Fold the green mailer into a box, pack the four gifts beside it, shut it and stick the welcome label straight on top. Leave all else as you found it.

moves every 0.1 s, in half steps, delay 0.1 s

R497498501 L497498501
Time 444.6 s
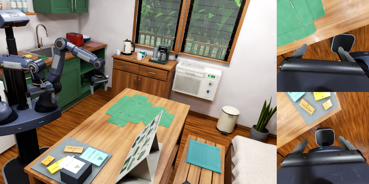C526 R376650489500600500425500434110e299595504 L439672590500600500425500434110e366592612

B500502501
B500508504
B501516507
B501524511
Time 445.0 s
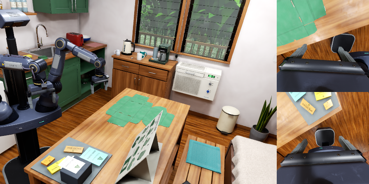C526 R379650492500600500426500433110e302595506 L440672594500600500426500433110e369592615

B502532515
B502540518
B502546521
B501552524
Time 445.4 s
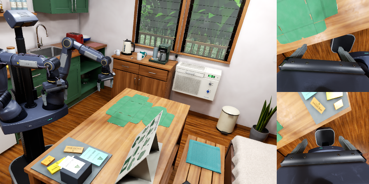C526 R396650506500600500429500429110e318595516 L452672611500600500429500429110e378592629

B501558527
B502562529
B502567531
B502569532
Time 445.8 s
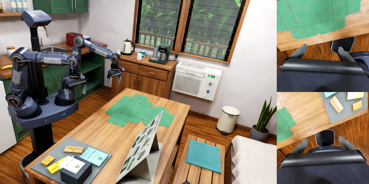C526 R421650532500600500436500423110e342595535 L467672641500600500436500423110e393592652

B502571533
B502574534
B502575534
B502573534
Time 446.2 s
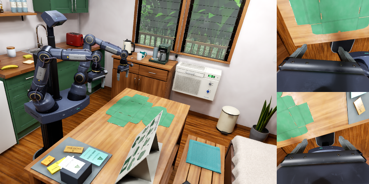C526 R447650564500600500443500418110e368595560 L483672677500600500443500418110e407592681

B502572534
B502568532
B501564530
B501561528
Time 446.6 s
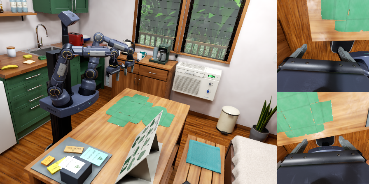C526 R469650597500600500452500413110e391595585 L494672714500600500452500413110e418592710

B502556526
R497500498 B502551524
B502544520
B501537517
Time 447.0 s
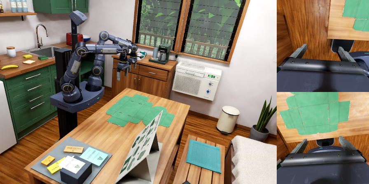C526 R483650624500600500458500409110e407595606 L500672741500600500458500409110e425592733

B501529514
B501522510
B501514506
hold
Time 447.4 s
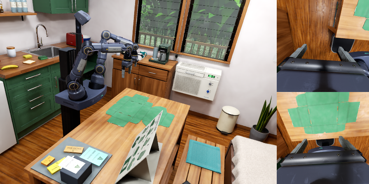C526 R489650636500600500461500408110e413595615 L502672754500600500461500408110e427592743

hold
hold
R497504501 L497504501
R498518503e503518502 L499518502e503518499
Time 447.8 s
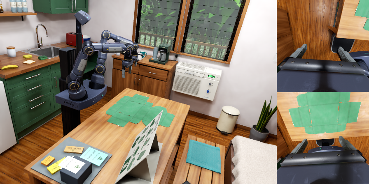C526 R489650636500600500461500408110e413595616 L502673754500600500461500408110e427592743

R497534501e502536501 L497534501e502536501
R497546498e502546501 L498546499e502546501
R498546499e500544500 L499546497e503544499
R498544499e500544500 L497542498e501542498
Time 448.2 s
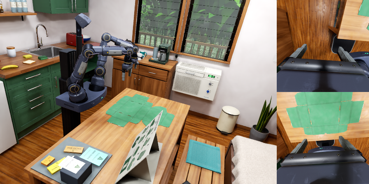C526 R489659636500600500461500408110e413603616 L502682754500600500461500408110e428600743

R497532498e502542501 L496530500e497542501
R497514498e500526500 L497514501e497526501
L498502499
hold
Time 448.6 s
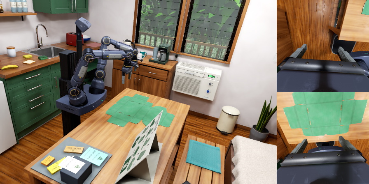C526 R489664636500600500461500408110e413609616 L502686754500600500461500408110e427606743

hold
hold
R504524463500500500460 L518510459500500500460
R511548427500500500460 L537522419500500500460
R516560407501500498460 L546530400500500500460
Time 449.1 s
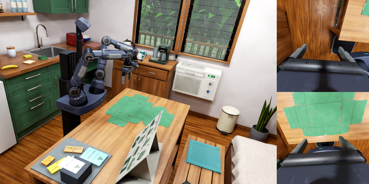C526 R490667631500600500461500408110e414609613 L505688749500600500461500408110e431606743

R515560409499500497500 L547530402499500497500
R514560410499500497460 L546528404499500497460
R513560412498500499460 L546526404499500497460
R514558410498502499460 L546528404499500497460
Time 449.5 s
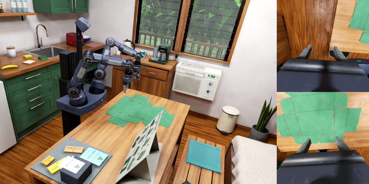C526 R494680612501600500461500408070e416611607 L515694728500600500461500408062e444609741

R515560409499502497460 L547530402499502497460
R516558412499500497460 L545528406498502499460
R515558413499500497466 L546526404
R515558413 L546528404499500497500
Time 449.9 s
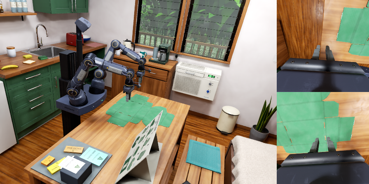C526 R498693593502600499460500408012e421616600 L525700708501600500460500408005e459613735

R514560410 L546528404
R515558413498500499500 L545528406
R517560414 L546528404497500498500
R518558424499500497500 L545528406
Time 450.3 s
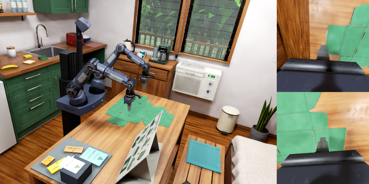C526 R501706575502600499460500408000e428624593 L536707688502600500460500408000e473621723

R518558439 L545528410499500497500
R520560456 L544534415
R522556471498500499500 L540540426
R514534488 L533546445
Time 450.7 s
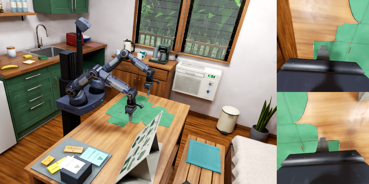C526 R506719563503600499460500408000e435634587 L546714669502600499460500408000e483632710

R504512498 L527546463
R499506502 L514538480
R500512504 L502524492
L498512499
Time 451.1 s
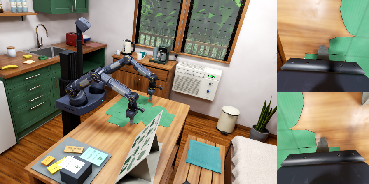C526 R507723562503600499460500408000e436635587 L551723662503600499460500408000e488638705

hold
hold
R502502513 L493500491
R507500523 L490500482
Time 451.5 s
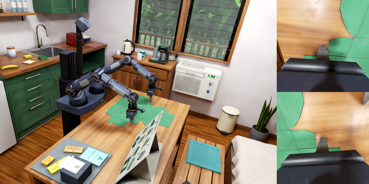C526 R507723562503600498460500408000e437635588 L550723662503600499460500408000e488638704

R510500530 L487500476
R508498521 L489498479498500499500
R503494514 L492494486
R503488514 L493486489
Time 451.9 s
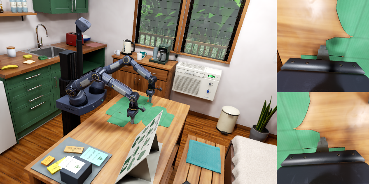C526 R509723565503600497460499408000e438635589 L549723659503600500461501408000e487638703

R504474516 L491474488
R505464519 L490464485
R507458523 L489458479
R510458527 L488458474
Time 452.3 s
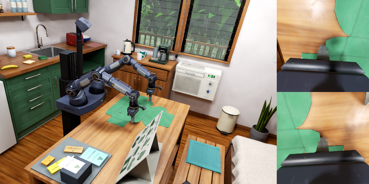C526 R509718566502600497460498408000e436633591 L549718658504600500461502408000e486636702

R512462531 L485462470
R514472534 L483472466495502501500
R518486544513498494500 L478486459488502504500
R523500556521498489500 L475500448480502509500
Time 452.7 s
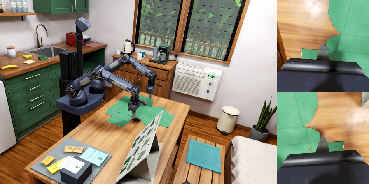C526 R511710571503600497460499408000e436631592 L547710654504600499460500408000e484634701

R529508571528498489500 L467510431474502512500
R530502570528500489500 L468502432472500511500
R525500567526500488500 L466498436472500511500
R522510560526500488500 L471508440474500512500
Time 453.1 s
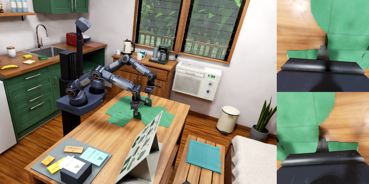C526 R517711584511598516461519410000e436633591 L541711640496598481460481410000e485636701

R520524552520498491500 L476524451480500509500
R517532541513498494500 L481534461487500506500
R512536531507500497500 L486536473e515524495
R504532516 L490534485497500501500
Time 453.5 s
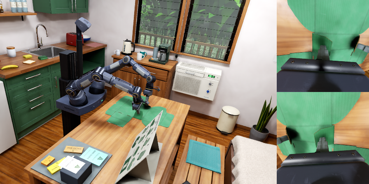C526 R521717594516595528463532413000e439636590 L537717630490595469462468413000e488640701

R501526510 L493526491
R499518506 L495518497
R499510502
hold
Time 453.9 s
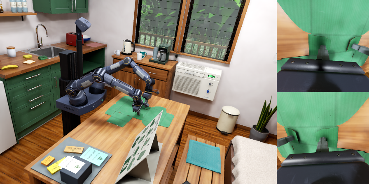C526 R522721596516595528463532413000e440637590 L536721629490594469462467413000e489641700

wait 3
R499506502
R498498499 L499496502
R498486496 L500484504
R492468486497500501500 L505468515504500498500
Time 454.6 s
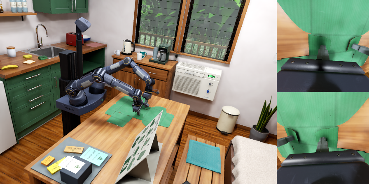C526 R522720596516595528463532413000e439637590 L536720629490595469462467413000e489641700

R487454476492500502500 L508454526508500495500
R482458468488500504500 L512456535512500496500
R480466460484500507500 L516466543516500493500
R481480458480500509500 L518482544520500491500
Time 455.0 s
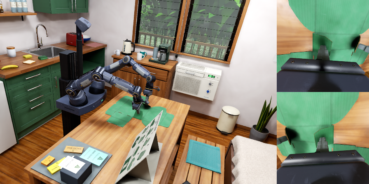C526 R519713590514596523462526411000e437633591 L539712634492597475461474412000e486637701

R481490461478500510500 L517490541521500489500
R480500463479500508500 L516500540520500491500
R481506465481500508500 L513506536517500491500
R488506477 L506506525512500496500
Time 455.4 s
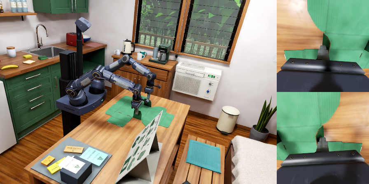C526 R516711582508599508461511409000e437632593 L542711643499599489460489409000e485635700

L501502510
L499500502
hold
hold
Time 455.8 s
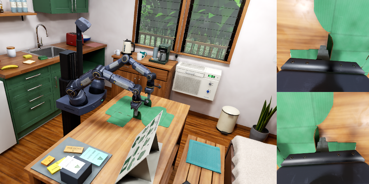C526 R515712579506600505461507408000e437632593 L543712645500600492460493409000e484635699

hold
R496498502 L497498501
R495498504 L496498502
hold
hold
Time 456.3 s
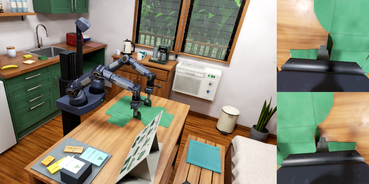C526 R515712580506600505461507408000e437632594 L543712645500600492460493409000e484635699

hold
R454500503497502501500 L466500533501500498500
R408502505496502502500 L434502563
R383498509495500501500 L417500581504500498500
R385502508 L418502579
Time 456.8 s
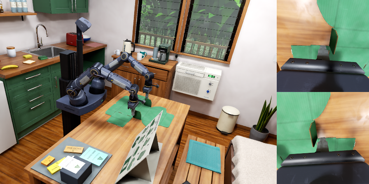C526 R503712581505600503460505408000e426622594 L534712653501600493460494409000e477625709

R389504506496500502500 L421504576503500499500
R389504506496502502500 L421504576504500498500
R388504507496502502500 L421504576505500499500
R390506509 L421504574
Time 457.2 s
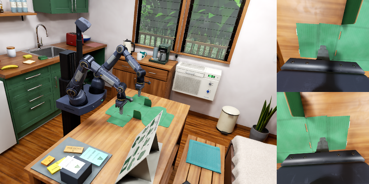C526 R479713582505600500460502409000e409612594 L518713669503600496460497409000e465615721

R402512509498500503500 L428512566504500500500
R415520510 L435520557
R433532511499500502500 L448534541
R451540512497500501500 L460540525
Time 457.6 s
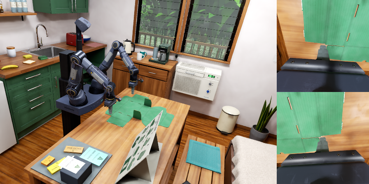C526 R460717583504600499459501409000e397608594 L503717682503600498459500409000e457611728

R475536511 L475534511
R491522507 L487522502
R498508503 L497510498
hold
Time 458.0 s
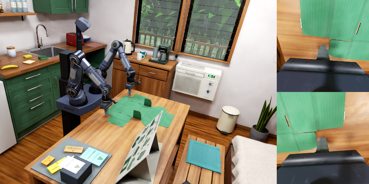C526 R455723585503600498460499409000e399608594 L499723684503600498460500409000e458611727

R499500502
hold
L498500499
R504500509 L495500490
R508500519 L489500479
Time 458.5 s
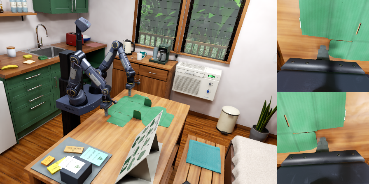C526 R455723585503600498460499409000e399608594 L499723684503600498460500409000e458611727

R509500524 L487500476
R508500519 L488500481
R504494512 L491494488
R504488512 L491488488
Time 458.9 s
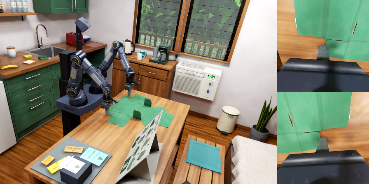C526 R456723588503600497459498409000e400608596 L497723681503600499460501408000e458611725

R505476515 L492476486
R506466517 L491466483
R510458522 L490458478
R512458526 L488458474
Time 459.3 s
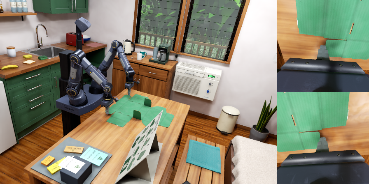C526 R457718589502600496459498409000e396607596 L497718680504600500460502408000e455609727

R512464531 L485464470
R515472533507500497500 L486472466495500501500
R517488541513500494500 L481488458488500504500
R523502551520500491500 L478502447479500508500
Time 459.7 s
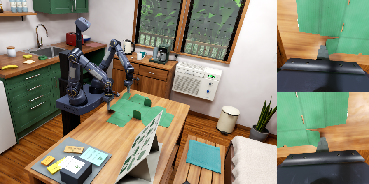C526 R459710593503600498459499409000e393606597 L495710676503600499460501408000e452608727

R530510570526498488500 L468510432472502511500
R530502570529498487500 L468500432472500511500
R527500568529500487500 L467500434472500511500e520510502
R525510559526500488500 L472510441474500512500
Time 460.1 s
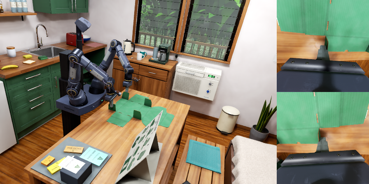C526 R465711607511598516461519410000e396607596 L489711663496598482460482410000e455610727

R522524553520500491500 L476524451478500510500
R516534543513500494500 L480534460485500505500
R510536530 L486536473
R505532515 L491532483
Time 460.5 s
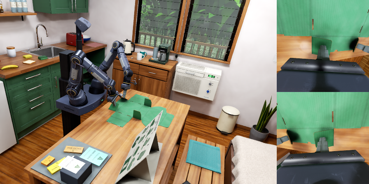C526 R469717617516595528462532413000e402609595 L485717653490595469462468413000e461613724

R502526508 L493524491
R501520505 L496518495
L498510499
hold
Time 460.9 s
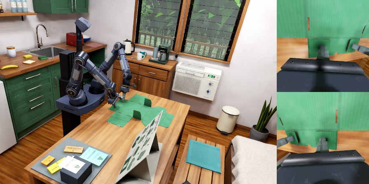C526 R470721618516595528462532413000e405610595 L484721651491595469462468413000e463614722

hold
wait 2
R498506503 L497506501
R497498501 L499498502
R497486498 L500486504
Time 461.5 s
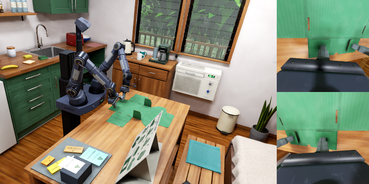C526 R470721618516595528462532413000e405610595 L484721651491595469462468413000e463614722

R491468488497500501500 L503468514503500499500
R486454477492500502500 L508454526507500497500
R482458468488500504500 L513458536513500494500
R481468461484500507500 L516468543517500491500
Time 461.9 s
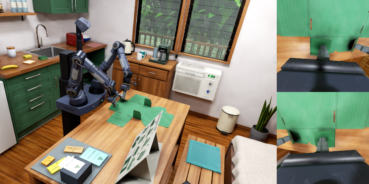C526 R468714615515596524462528412000e398608596 L486714655492596472461471412000e457611726

R481482458480500509500 L517482541519500492500
R483492459480500509500 L517492541520500491500
R481500461480500509500 L517502538520500491500
R481506465481500508500 L513508536519500492500
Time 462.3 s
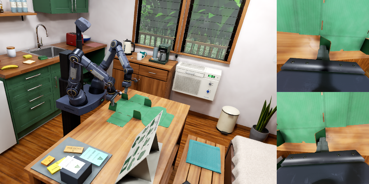C526 R465711606509599512460514409000e396607597 L490711663498599485460485410000e454609726

R489506479488500504500 L507506523512500496500
hold
R497500501
hold
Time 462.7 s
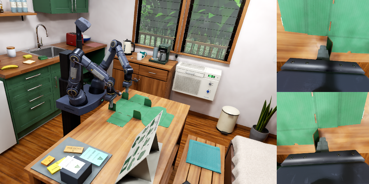C526 R463712602506600505460507409000e396607598 L491712667500600492460493409000e454609725

hold
R530500474499490502530 L481498519499500502500
R561498445498478503500 L463496538498500503500
R573498432500472504500 L455494548497500505500
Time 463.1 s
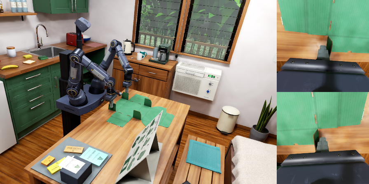C526 R467712598505600504464506407000e402608597 L489712670499600492460492409000e451608729

R573500441501472503540 L456494546497508505500
R563500491499472502540 L474496528497544501500
R557500548496470500540 L489498510497582493500
R554500577496472500540 L496498502496602491500
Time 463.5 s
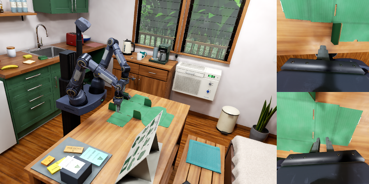C526 R482712592501600505485505401034e414614596 L482711677496599490442490419000e446607734

R553500583497472498540 L499498502496608491500
R552500580497472498540 L500500500497606489500
R550502579498470499531 L498500499497606489500
R543510565497472501500 L497498501495606490500
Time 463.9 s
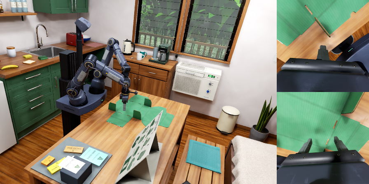C526 R493712609501600502506502400091e425617602 L482711677496599490402495483000e447608735

R533520550498474499500 L494500499496602491500
R517534529498478499500 L476510493497564493500
R505542510501480498500 L457520481499524497500
R498536499501488498500 L461520465
